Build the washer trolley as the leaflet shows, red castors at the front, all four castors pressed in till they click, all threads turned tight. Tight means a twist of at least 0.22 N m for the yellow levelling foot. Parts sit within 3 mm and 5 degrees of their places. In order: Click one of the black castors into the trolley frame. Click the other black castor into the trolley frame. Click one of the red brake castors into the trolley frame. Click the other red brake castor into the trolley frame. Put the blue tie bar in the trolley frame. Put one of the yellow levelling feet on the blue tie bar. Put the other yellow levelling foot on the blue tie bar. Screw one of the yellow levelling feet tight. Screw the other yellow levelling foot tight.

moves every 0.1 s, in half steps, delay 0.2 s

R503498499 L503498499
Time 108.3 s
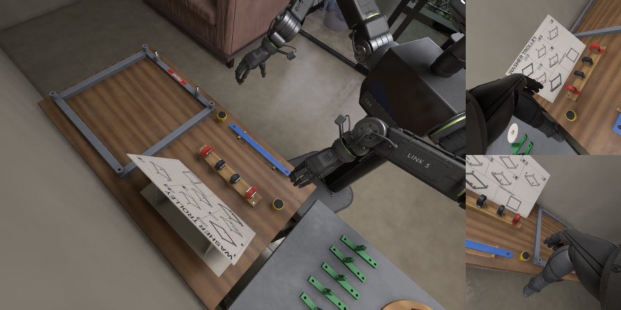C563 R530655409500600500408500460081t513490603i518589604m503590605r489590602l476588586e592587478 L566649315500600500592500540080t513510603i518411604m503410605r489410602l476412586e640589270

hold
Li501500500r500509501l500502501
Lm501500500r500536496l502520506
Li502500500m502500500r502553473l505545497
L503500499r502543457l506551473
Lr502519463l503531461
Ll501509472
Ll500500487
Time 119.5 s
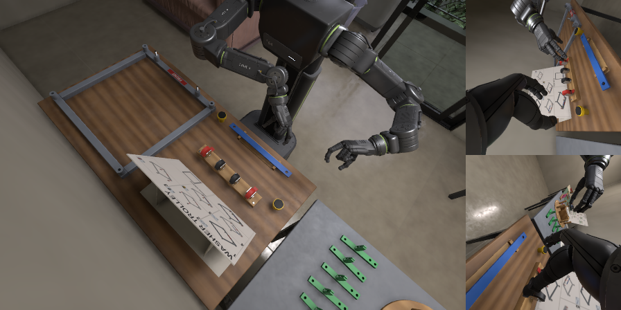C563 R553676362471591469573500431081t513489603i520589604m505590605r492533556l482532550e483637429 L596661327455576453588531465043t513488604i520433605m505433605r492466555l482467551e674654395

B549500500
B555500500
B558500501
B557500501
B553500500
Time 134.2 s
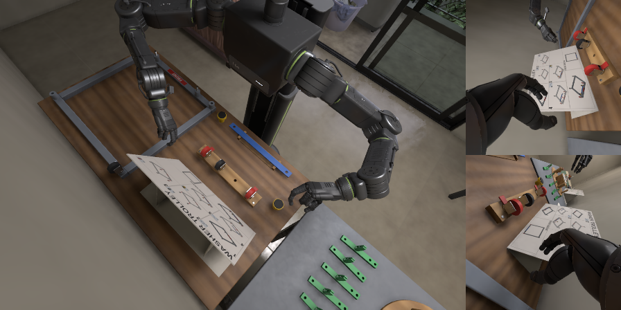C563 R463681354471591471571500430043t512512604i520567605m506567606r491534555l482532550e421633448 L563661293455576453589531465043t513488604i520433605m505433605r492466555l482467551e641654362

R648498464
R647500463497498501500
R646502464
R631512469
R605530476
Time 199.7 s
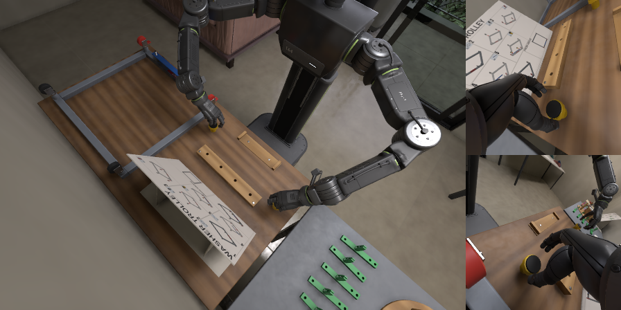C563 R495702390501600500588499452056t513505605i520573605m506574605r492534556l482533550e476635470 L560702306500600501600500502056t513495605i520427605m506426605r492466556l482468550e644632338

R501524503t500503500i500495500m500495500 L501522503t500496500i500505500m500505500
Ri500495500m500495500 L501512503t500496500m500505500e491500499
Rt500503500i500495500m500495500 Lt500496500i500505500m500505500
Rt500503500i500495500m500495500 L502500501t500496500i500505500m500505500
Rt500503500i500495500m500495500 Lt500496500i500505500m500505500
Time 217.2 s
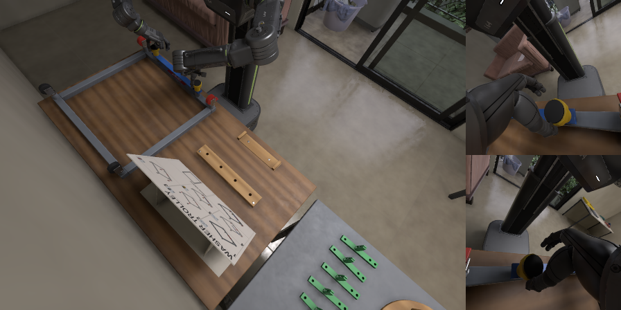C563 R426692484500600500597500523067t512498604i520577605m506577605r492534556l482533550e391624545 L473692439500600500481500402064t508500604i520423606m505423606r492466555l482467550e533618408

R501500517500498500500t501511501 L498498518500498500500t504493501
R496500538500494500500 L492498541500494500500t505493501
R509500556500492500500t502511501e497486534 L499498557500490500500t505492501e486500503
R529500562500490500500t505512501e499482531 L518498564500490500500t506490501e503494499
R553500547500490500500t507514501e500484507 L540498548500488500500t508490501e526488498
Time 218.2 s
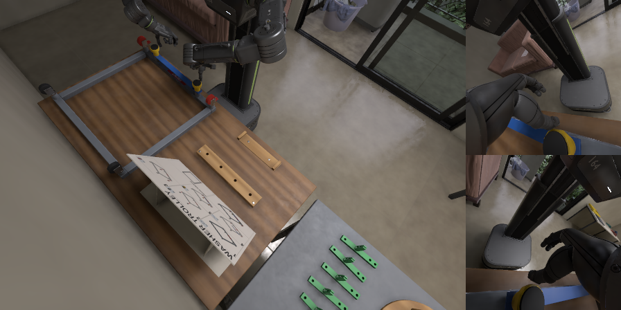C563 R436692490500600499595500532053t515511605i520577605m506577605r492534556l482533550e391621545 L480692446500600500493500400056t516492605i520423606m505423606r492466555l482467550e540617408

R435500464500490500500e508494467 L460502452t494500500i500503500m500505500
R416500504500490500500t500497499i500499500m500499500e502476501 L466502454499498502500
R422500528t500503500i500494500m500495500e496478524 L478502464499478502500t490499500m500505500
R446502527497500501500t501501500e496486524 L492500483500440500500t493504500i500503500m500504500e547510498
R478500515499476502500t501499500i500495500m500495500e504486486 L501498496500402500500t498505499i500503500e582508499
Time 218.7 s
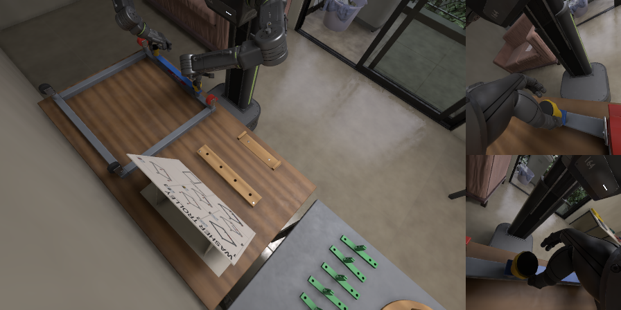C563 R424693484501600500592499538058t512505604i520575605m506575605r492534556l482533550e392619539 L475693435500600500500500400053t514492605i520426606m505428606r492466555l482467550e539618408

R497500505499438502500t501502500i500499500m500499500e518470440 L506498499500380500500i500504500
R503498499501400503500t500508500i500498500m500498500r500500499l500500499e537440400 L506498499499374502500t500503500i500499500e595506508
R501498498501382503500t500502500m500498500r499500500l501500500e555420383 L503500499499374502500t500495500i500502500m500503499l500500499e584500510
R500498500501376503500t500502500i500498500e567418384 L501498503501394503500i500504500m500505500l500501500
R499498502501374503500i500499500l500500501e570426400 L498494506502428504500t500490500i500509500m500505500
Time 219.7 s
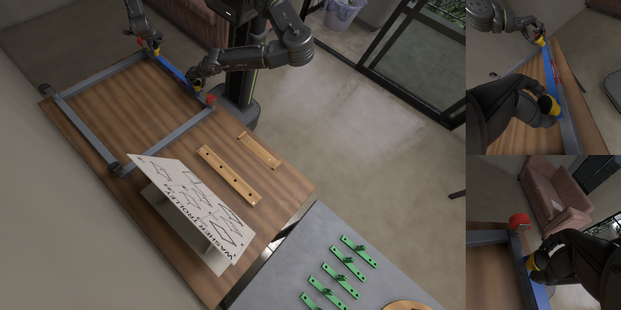C563 R421693486500600500506500600040t513513605i520564605m506565605r492534556l482533550e406601515 L475693434500600500590500457040t513487605i520436606m505433605r492466555l482468550e561618410

Rt500512498i499495499m500496499r500500497l500500498 Lr500500497l501500498
Rt501515497i499494499m500494498l501500498 L501498503t500494499l501500498
Rm500495499l501500498 Lt500492499i500505500m500504500l500500498
R501500503500506500500t501518497i499491499m500492499r500500498l501500498 L501498503499506502500t501488498i499507499m500505499r500500498l500500498
R501500503498540499500t502524494i499487498m500489498r500500498e489506509 L502500501498540499500t501483497i499510498m500508498r500500498l500500498e489524498
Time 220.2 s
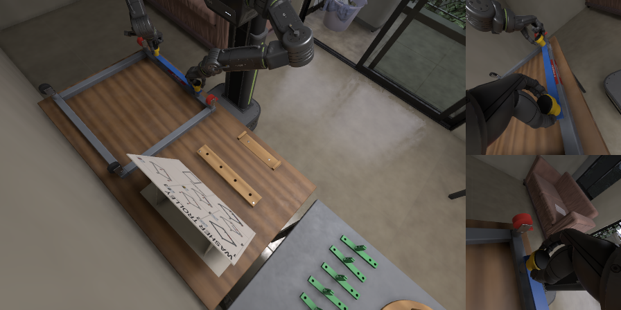C563 R421693486500600500503500600036t513515604i520563605m505563604r492534553l483533548e406601515 L475693434500600500590500456036t513486604i520437606m506436605r492466553l482467548e562618410

R501500503498578499500t502525494m499489497r500500498l500500498 L502500501498578499500t501482496r500500498
R501500503498610499500t502527492i499486497m499488496r500500498l500500498 L501500503500610500500t501481496i499512498m499510498r500500498l501499498
R501500503501624498500i498487497r500500498 L499500502502626501500t501479495i499514497m499512497r500500498
R501500503501628498500m500489497r500500498l500500498e445546591 L499498504502632501500t501477494i498515497r500499498l500499498e404520489
R501500503501630498500e440564614 L499498504503632499500t501475493m500513496e389504494
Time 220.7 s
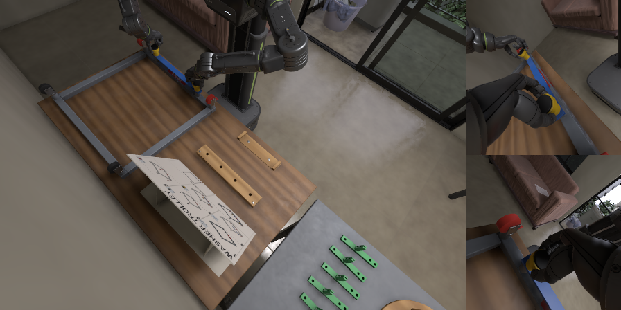C563 R421693486500600499553501585035t512515604i520562605m505562605r492534550l482533545e401603521 L475693434500600499556499417035t513484604i520437605m505437605r492467550l483467545e556624408

R501500503500630500500e442576632 L499498504501632498500e381488503
R501500503498630499500r499501499l500501499e454574640 L498500503501632498500r499499499l500499499e370462512
R501500503498630499500e469568638 L499500504498634499500e362436524
R499500504498632499500 L501498503498632499500e357412540
R499500504498632499500e496524619 L499498502498632499500t499473493i499513497m500510497r500499499e356400559
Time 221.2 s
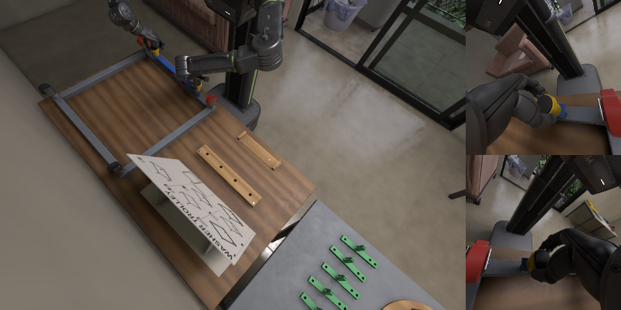C563 R421693486499600500600501500035t512515604i520562605m505562605r491535548l482534543e391616547 L475693434499600500457500410034t515486605i520438605m505439605r491465548l482465543e532620408

R501498503498626499500t504526493r500501499l500501499 L500498500498628499500e368406569
R501498503497592498500e505508575 L500498500498594499500
R500498500497552498500 L500498500499554497500
R500498500t507525493m499486496r500501500
L502498501498506499500t497473492
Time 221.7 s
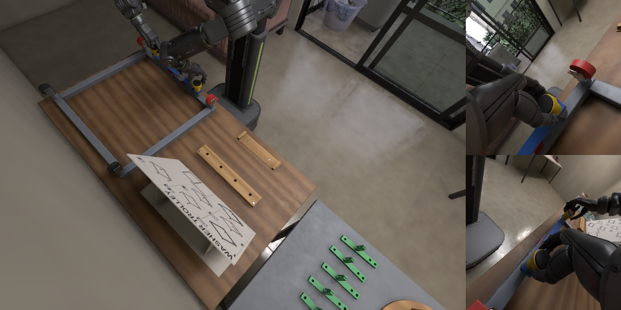C563 R421693486500600500577499437035t509516604i520562605m506564605r492535547l482535543e391619565 L475693434500600500409500457034t515485605i520438605m505438605r492464547l482465543e511604418

R500498500500502500500t509525493 Le492494504
L501498503
hold
hold
R501500503499530502500e503510521 L501498503500534500500e476488518
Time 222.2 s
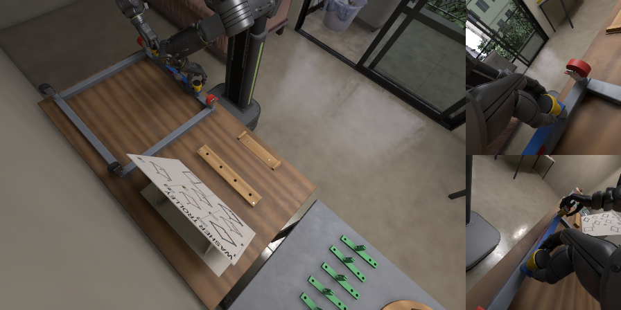C563 R421693486501600500577499436035t511516604i520562605m505563605r492536547l482535543e391619566 L475693434500600500409500459034t513485605i520438605m505438605r492464547l482465543e510603419

R501500503501558503500e505518539 L501498503500568500500e463476531
R499500504500582500500e509528549 L499498504500596500500
R501500503500584500500t509526493i498486497 L499498504498600499500
R499498502498564499500 L501498503498574499500
Rt513525493m499485495 L501498503
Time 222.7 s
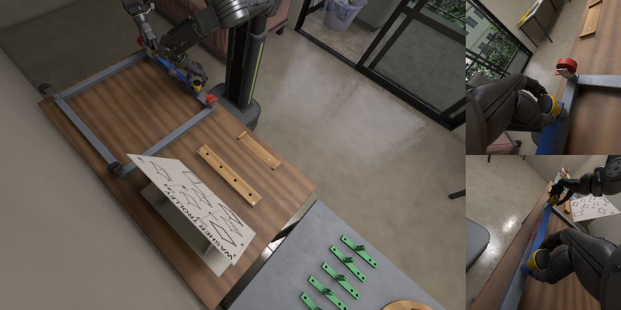C563 R421693486500600500549500413034t508516604i521562605m505564605r492536547l482535543e392622573 L475693434500600500400500501034t514485605i520438606m505438605r492464547l482465543e504600424

Lt495475492m501511496
Rt515525493i496486497
hold
Rt517526492
L502498501499504502500t496487498i500508499m500506499e494496506
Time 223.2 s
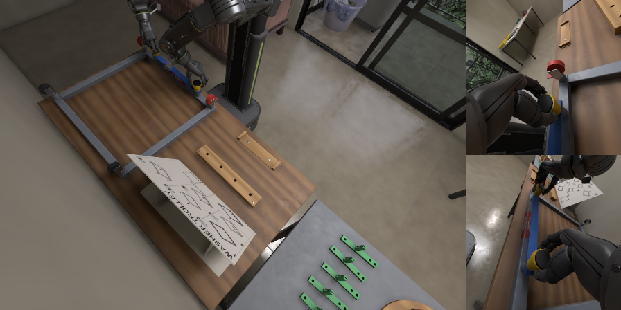C563 R421693486501600500536499407034t508516604i522562605m505564605r492536547l482535543e392622574 L475693434500600500402500518034t516484604i520437606m505438605r492464547l482465543e503599425

Rt517526492i496485496 L502498501499506502500t500500501i500501500m500501500
L502498501500480500500t500501500i500499500m500499500
L500500500500432500500t500501500i500499500m500498500e513516484
L500500500500386500500t499501500i500498500m500498500
L502500501500360500500t500502500i500498500m500498500
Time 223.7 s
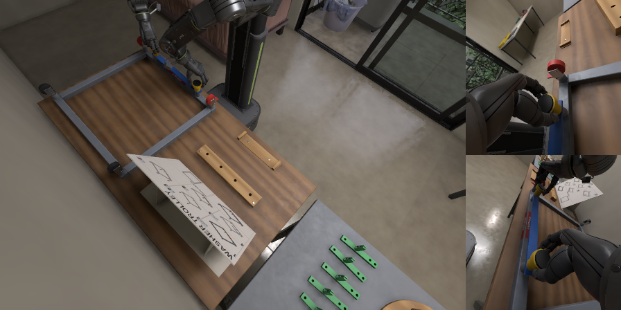C563 R421693486500600499536499407034t510516604i522562605m505564605r492536547l482535543e392622574 L475693434500600500400500507039t516487605i520435606m505436605r492464547l482465543e504599424

L502500501502352501500t499505500i500495500m500495500r500500502l500501501
L502498501502348501500t498504500m500496500r500501503l500502505e604550437
L502500501502348501500t497502500i500498500m500498500r500502506e633570432
L504498501502346501500l500501502e653582438
L506498499502370501500t498495500i500504500m500505500r500501505l501500503e641572456
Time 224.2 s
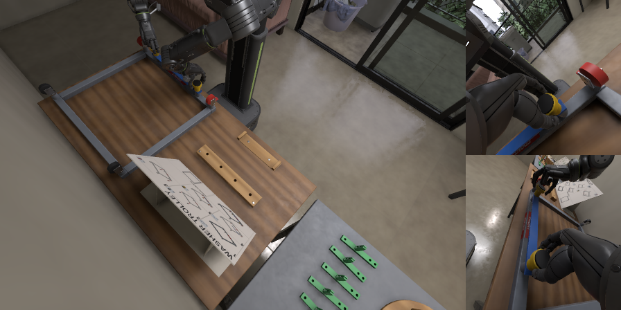C563 R421693486501600500536499407034t511516604i522562605m505564605r492536547l482535543e392622574 L475693434500600499453499412048t514491605i520430606m505431605r492466552l482467547e520607413

L504498498502410501500t499496500r500500503
Ri495484496 L502498501502454501500t500496500i500504500m500505500e554528490
Lt500499500i500501500m500501500l500500501
Lt501492499i500505499m500504499r500500499
Lt501482496i499509498m500508498r500500497l500500498
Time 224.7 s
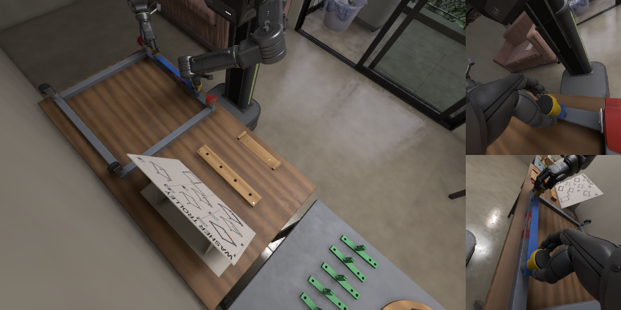C563 R421693486500600500536500407034t511516604i521562605m505564605r492536547l482535543e392622574 L475693434500600499501499400040t512488605i520434606m505436605r492466556l482467550e539617408

Lt502473492i499512497m500512496
Lt502476494i499509498m500510497
L501498503500508500500t502476494i499511498m500511497r500500498l501499498
L501498503500544500500t503474493i499512498m499512497r500500498
L501498503500588500500r500500498l501500498e427500509
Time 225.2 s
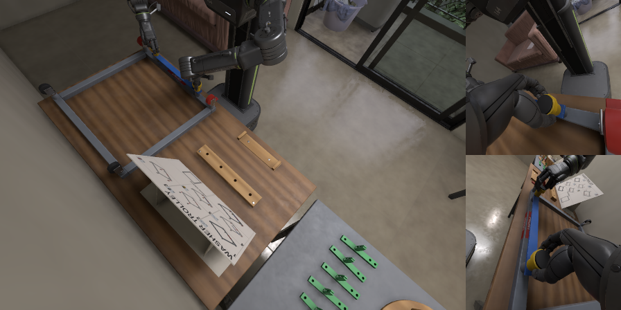C563 R421693486500600500536500407034t511516604i520562605m505563605r492536547l482535542e392622574 L475693434500600500500500400035t512485605i520438605m505438605r492466552l482467547e539617408

L501498503500622500500m500512496r500500498l500500498e393482521
L503498502498630499500t498474492r500500498e379450535
L504498501498596499500t494474492i499513497r500500498l500500498e406448534
L506498499498554499500t490474492m501509497r500499498l500499498
Lt486475493i499514497
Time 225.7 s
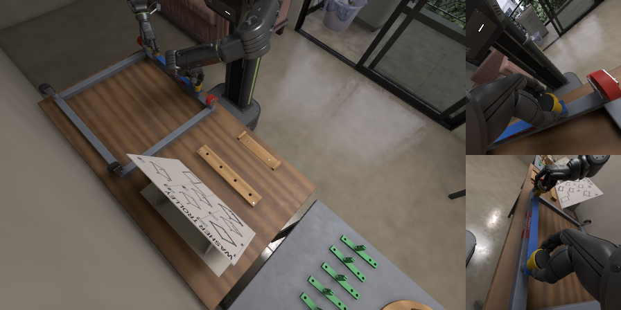C563 R421693486501600500536499407034t511516604i520563605m505564605r492536547l482535543e392622574 L475693434499600500433500426032t523484604i519437605m503441604r492466549l482466544e521612412

Lt485475492m502509497
Lt484475492i500513497m502510497r500499499
hold
Rt508513498i498492499m500492498 L502496501t492487498i500506499m501505499
R499496502t500499500i500499500m500499500 Lt501500500i499500500m500501500r500501501
R499494502i500501500m500501500 L502494501t500501500i499499500m500499500
Rt500499500i500501500m500501500 Lt500501500i500498500m500499500
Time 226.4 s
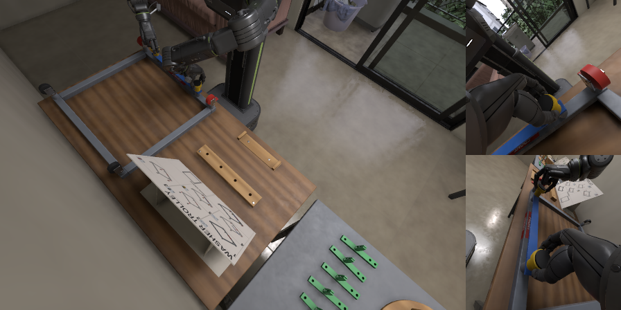C563 R421693486500600500535500406037t511515604i521563606m505565606r492536547l482535542e392622574 L475692434500600500430500429035t523485604i519436605m503439605r492466548l482465543e519610413

Rt500498500i499502500m500502500 Lt499502500i500498500m500498500
Rt500497500i499502500m500502500 Lt499502500i500498500m500498500
Rt501492500i499507500m500508500r500498502l500499503 Lt496509500i500492500m501491500r500500502l500500502
Rt501492500i499509499r500498503 Lt494508500m502491500r500499504l500501503
Rt501495500i500505499m500504499r500499505l501498505 Lt493506500i501495500r500500504l501502503
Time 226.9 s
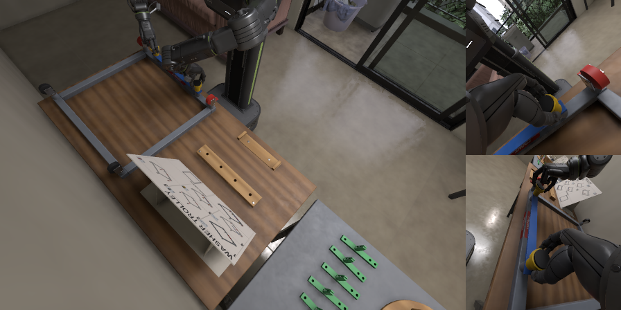C563 R421692486500600500534500406049t511509604i520570606m505571606r492535548l482534544e392622574 L475692434500600500429499430047t520491605i519430605m503432605r492466549l482466544e519610413

Rt501498500l500500503 Lt494502500l500501504
Rr500500502l500500503 Lr499500502
R504500501i500499500r500500502 L504500501m501500500
Lr500500502l500500501
Rr500500502 Ll500500501
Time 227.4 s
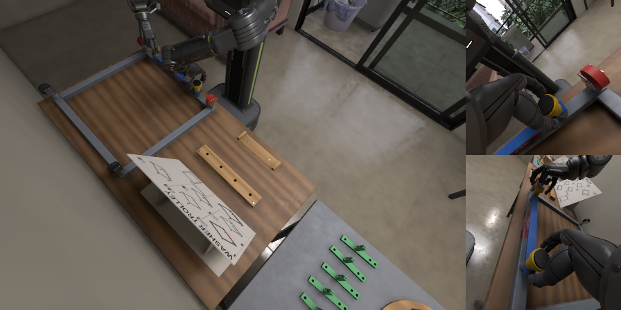C563 R421692486500600500534500406055t512506604i520573605m505573605r492534553l482534549e392622574 L475692434500600500429499430054t513495605i520427605m505427605r491466553l482467549e519610413

Rl501500501
Rr500500501 Lr500500501l501500501
hold
R503496499l500499501 L502496501
R503484499500498500500 L503482499500498500500e499484504
R503466502500494500500t500498500i500503500m500502500 L506462499499494502500t499503500i500497500m500497500e508468505
R500442512500484500500t500492500i500508500m500508500 L516438498494482506500t499508500i500491500m500491500e537448503
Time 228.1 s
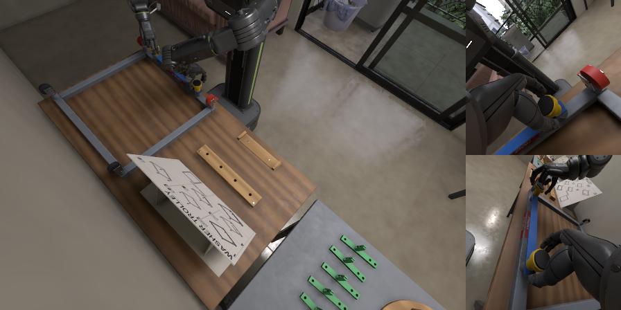C563 R421691486500600500535500406055t512506604i520572605m505573605r492534555l482533550e392622574 L475691434500600500429499429054t513495605i520427605m506427605r492466555l482467550e519609413

R496422524500474500500t500488500i500512500m500512500 L527420496486470510500t500512500i500491501m500487500e565436500
R490410537500460500500 L542410491480458513500i500492500e595430501
R488406547500450500500i500505500 L550412490476452515500i500495500e609432505
R488414547500448500500 L549422491476452515500t500501500e609444509
R490428541500454500500 L540436493480458513500e592456513
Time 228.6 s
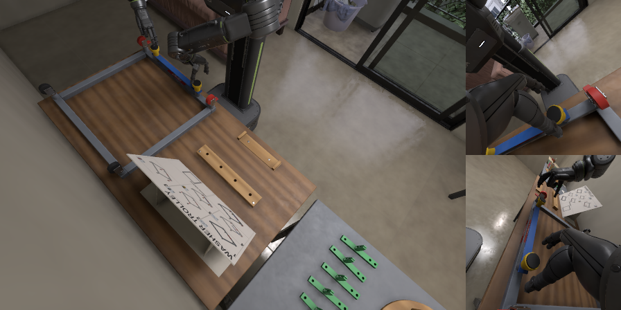C563 R419677491500600500552500415079t512493604i520585605m505585605r492534555l482533550e395619582 L481676432494599489446487417079t513507604i520415606m506414605r492466555l482467550e533596414

R491454528501468498500 L528458494487472508500
L514478497
hold
hold
hold
